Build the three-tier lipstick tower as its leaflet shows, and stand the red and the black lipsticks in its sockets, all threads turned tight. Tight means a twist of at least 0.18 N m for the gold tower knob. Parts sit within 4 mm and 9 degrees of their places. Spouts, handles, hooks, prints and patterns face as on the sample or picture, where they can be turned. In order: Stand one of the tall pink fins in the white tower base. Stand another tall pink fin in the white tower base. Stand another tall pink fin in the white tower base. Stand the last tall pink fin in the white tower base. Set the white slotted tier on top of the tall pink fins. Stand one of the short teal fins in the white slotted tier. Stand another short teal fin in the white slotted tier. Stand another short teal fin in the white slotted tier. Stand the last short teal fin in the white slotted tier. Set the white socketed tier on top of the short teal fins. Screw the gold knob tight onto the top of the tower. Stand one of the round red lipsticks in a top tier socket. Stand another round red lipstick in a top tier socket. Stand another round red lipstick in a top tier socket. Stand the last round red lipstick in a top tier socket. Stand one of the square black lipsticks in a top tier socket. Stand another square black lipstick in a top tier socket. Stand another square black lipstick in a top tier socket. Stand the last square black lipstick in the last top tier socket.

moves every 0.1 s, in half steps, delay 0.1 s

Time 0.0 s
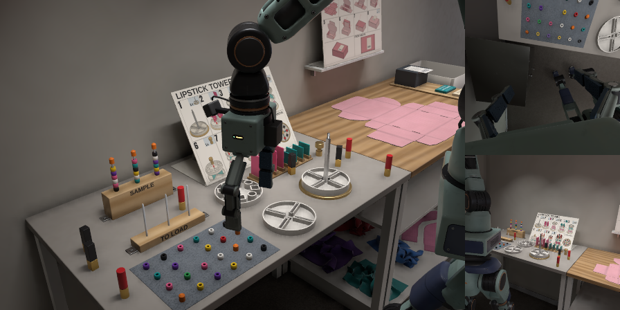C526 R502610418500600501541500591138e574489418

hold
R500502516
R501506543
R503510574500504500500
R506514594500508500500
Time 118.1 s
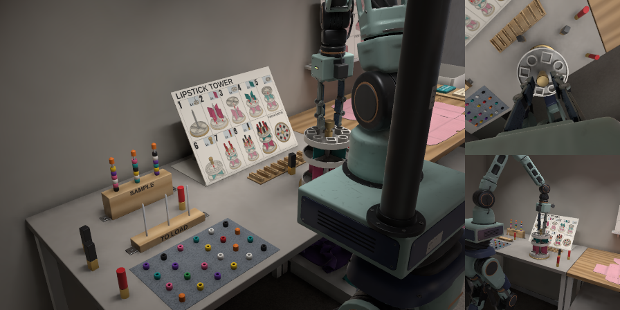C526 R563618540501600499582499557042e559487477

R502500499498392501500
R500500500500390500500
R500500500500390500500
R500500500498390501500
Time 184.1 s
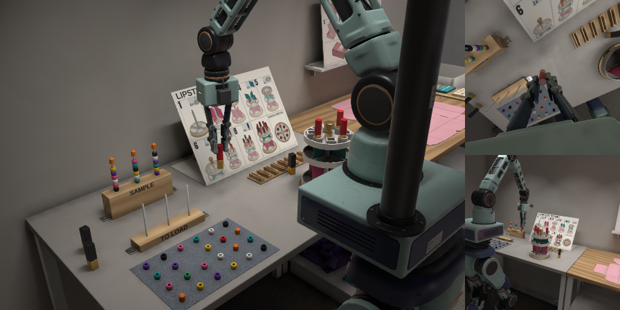C526 R490625526499600500590501544017e535495480

R588456535
R585460533
R590462534
R590462536
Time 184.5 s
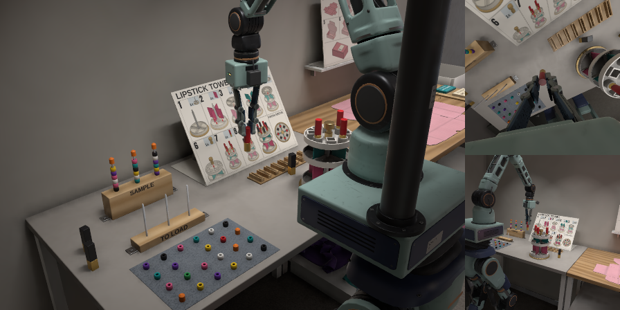C526 R509616533499600500590501544017e546489476

R590464536
R588466535
R590466536
R590470536
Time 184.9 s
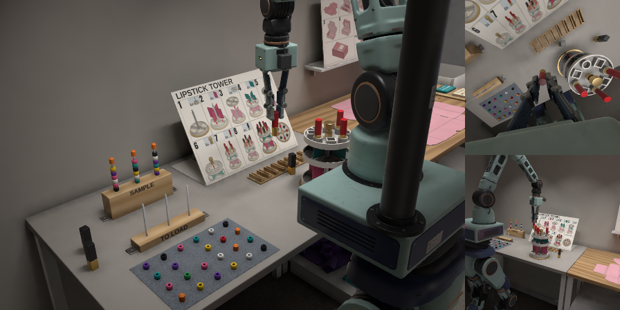C526 R529608540500600500590501544017e555486474

R590474536
R592480536
R592488536
R567508526
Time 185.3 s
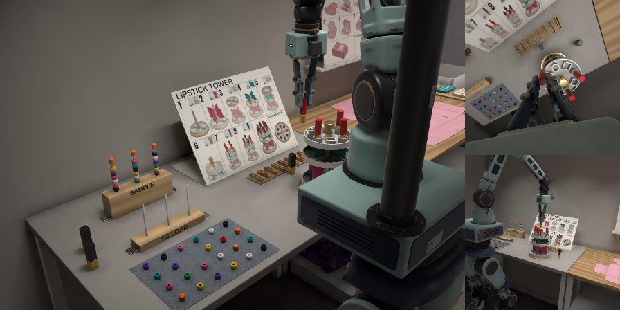C526 R550604548500600499590501544017e560486474

R538524517
R514520507
R502508501502500499500
hold
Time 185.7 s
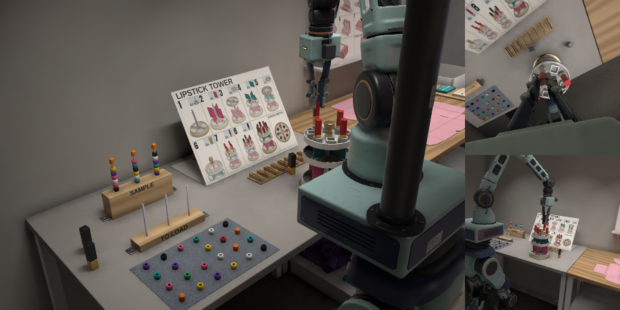C526 R555607550500600500590500544017e561487477

hold
hold
R500506500
R500510500
R500510500
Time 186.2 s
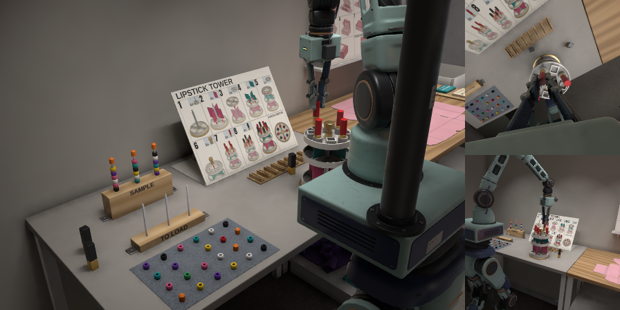C526 R555608550500600500590500544017e561487478

R500510500
R500510500501500502500
R500510500
R500510500
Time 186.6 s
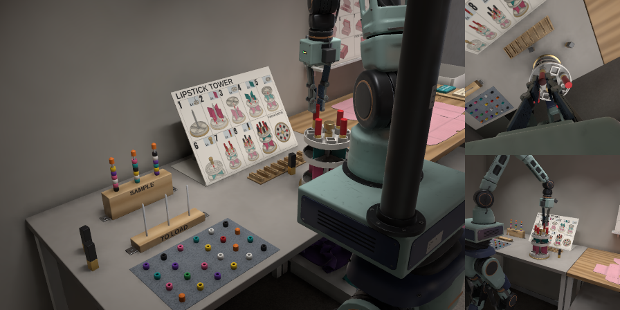C526 R555610550499600500590501544017e561488479

R498512501
R498512501
R500510500
R500510500
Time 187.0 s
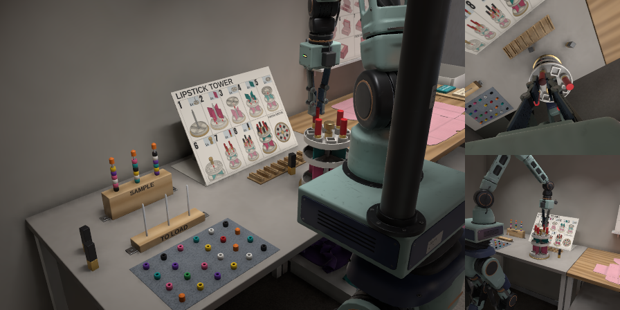C526 R555613550500600500590500544017e561489480

R500510500
R498512501
R498510501
R500500500
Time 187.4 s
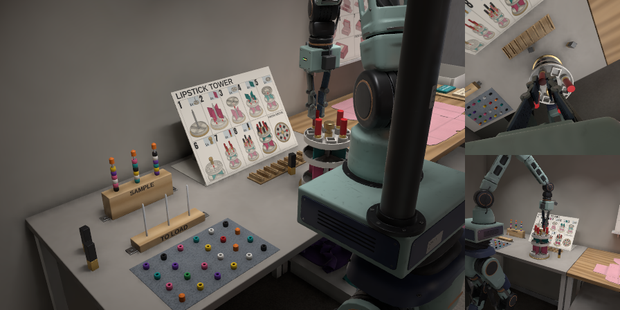C526 R555615550499600500590501544017e561489481

hold
hold
hold
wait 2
R500500500500500500513
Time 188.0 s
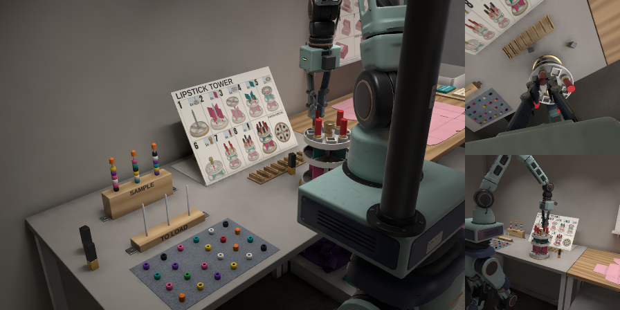C526 R555615550499600500590501544017e561489481

hold
hold
hold
R500496500
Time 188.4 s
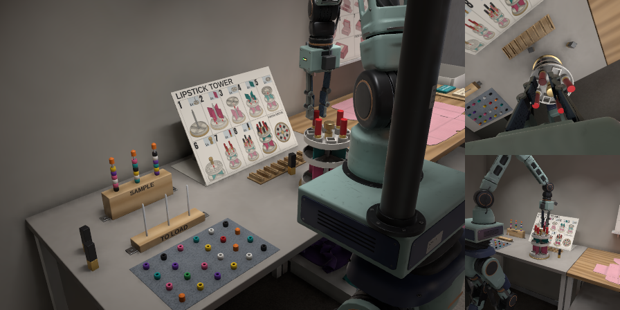C526 R555615550499600500590501544030e561489481

R500478500
R495458503
R481446515
R466454528498500499504
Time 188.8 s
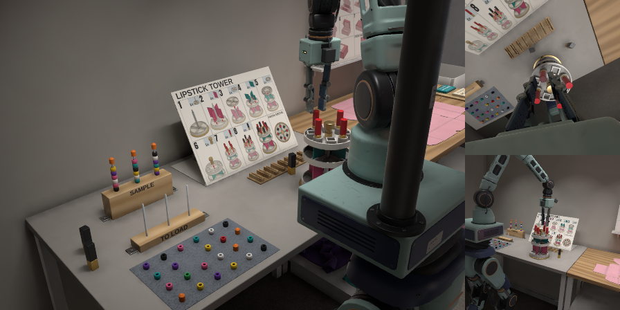C526 R553607551499600500590501544030e561487478

R453494539
R447542543500498500500
R456574537
R469588525
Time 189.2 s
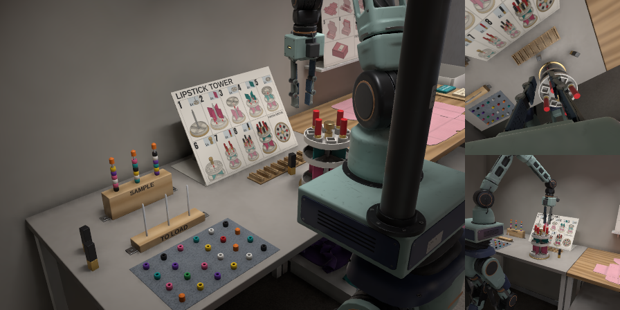C526 R543613560500600499590500545034e556493487

R481596515
R488598509
R493598506
R499592502502500499500
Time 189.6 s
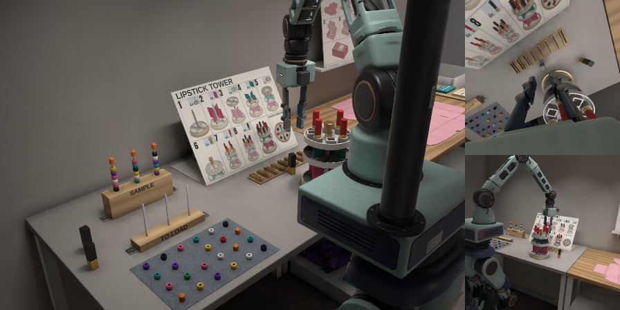C526 R540634562500600499590500545034e552503499

R500574500
R500550500
R500524500
hold
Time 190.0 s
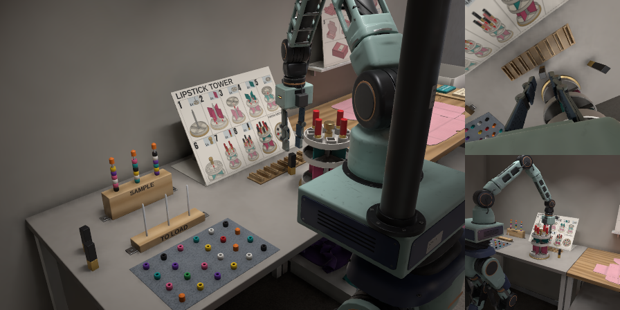C526 R540646562500600500590500545034e551509505

hold
R501500498
R500506500
R500520500
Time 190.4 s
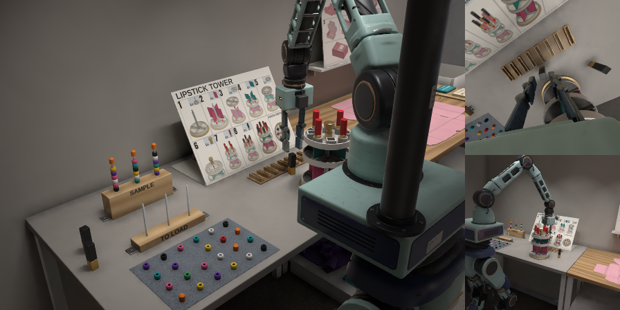C526 R540646562500600500590500545034e551509505

R500534500
R500540500
R500536500
R500520500
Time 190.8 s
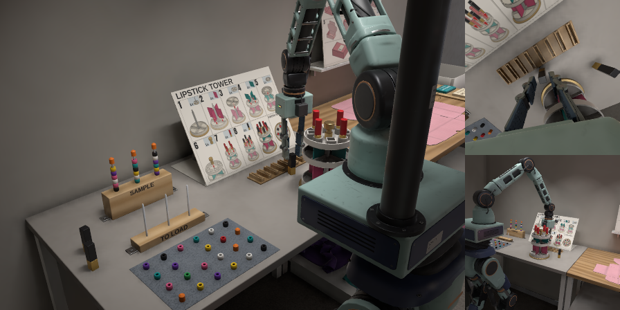C526 R540653562500600500590500545034e550513509

R500506500
hold
R500500500500500500466
hold
hold
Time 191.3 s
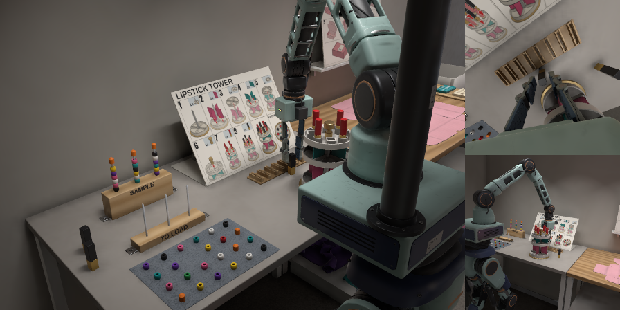C526 R540654562500600500590500545028e550514509

hold
hold
hold
R500496500
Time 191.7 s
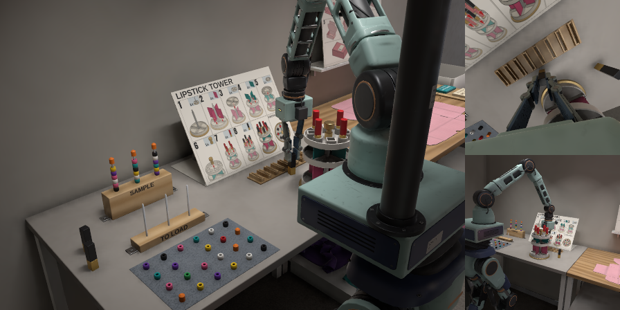C526 R540654562500600500590500545017e550514509

R501478502
R503456503
R513430509500506500500
R521412517500514500500
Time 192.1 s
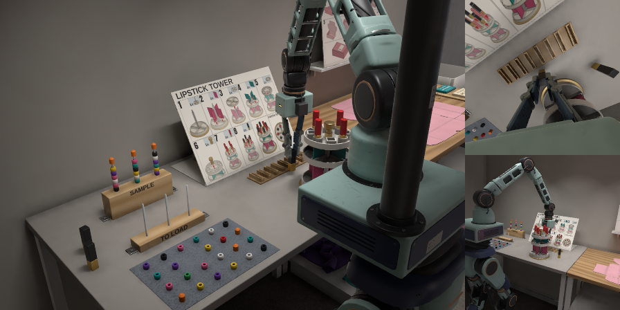C526 R541648563500600500590500544017e551508505

R528404519498518501500
R531402515498518501500
R535402507500518500500
R540402502500518500500
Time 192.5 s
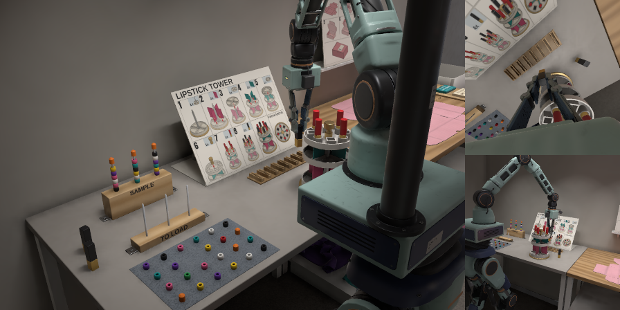C526 R547627566500600500595500532017e555499496

R542404493500518500500
R543408484498520499500
R549410473498520499500
R550416464500518500500
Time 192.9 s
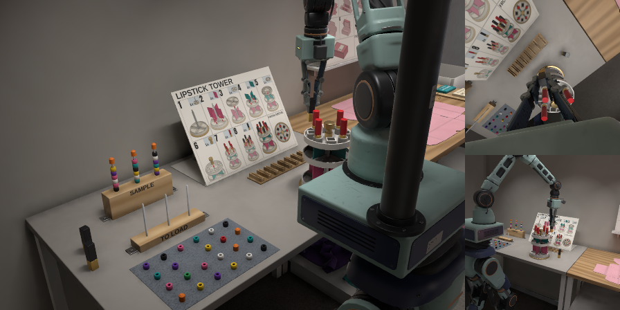C526 R556606564500600500598500518017e560491485

R555428450500518500500
R556444438498520499500
R555474427498520499500
R550508423498518501500
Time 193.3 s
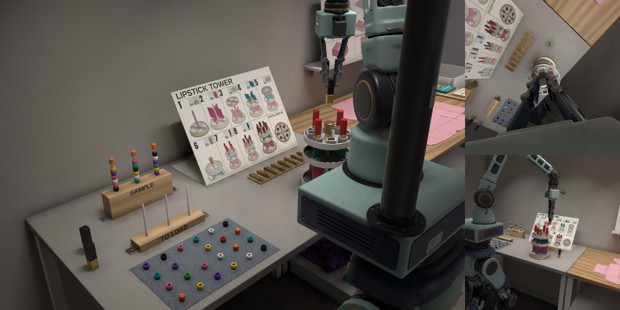C526 R568591552500600501600500504017e564484469

R537548438498516501500
R521574461498512499500
R508576483
R503554495
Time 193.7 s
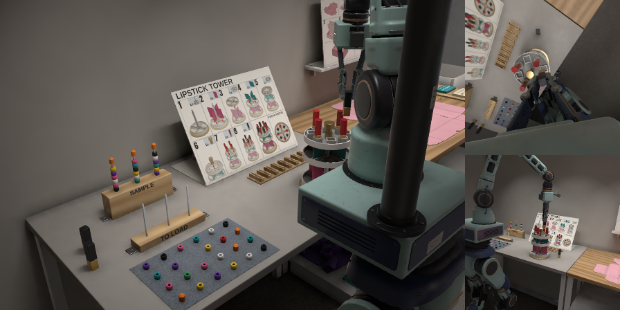C526 R575603540500600500600500493017e565483468

R500528500
hold
R500500500
hold
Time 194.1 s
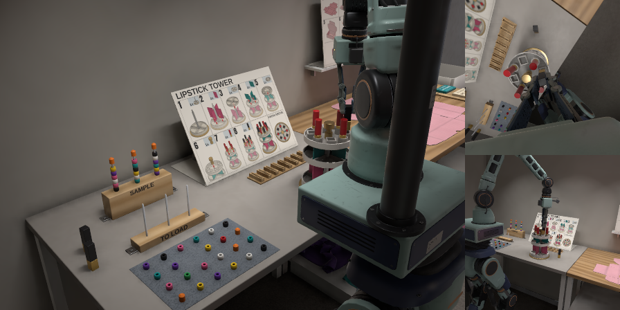C526 R575608540500600500600500493017e565484470

hold
R500502500
R499506498
R499510498
R500510500
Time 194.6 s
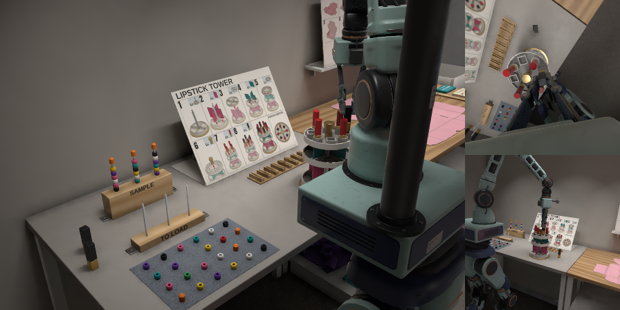C526 R575609539500600500600500494017e565484471

R500510500
R500510500
R500510500
R500510500
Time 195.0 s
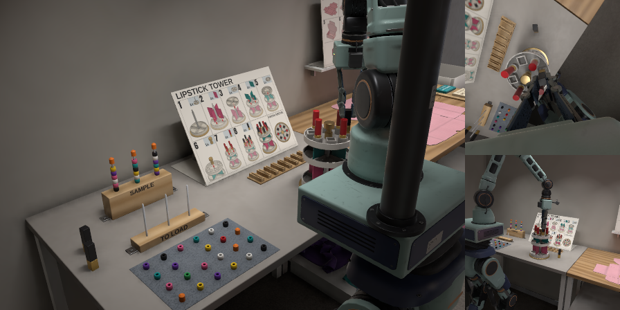C526 R575611539500600500600500494017e565485472

R500510500
R500512500
R500512500
R500510500
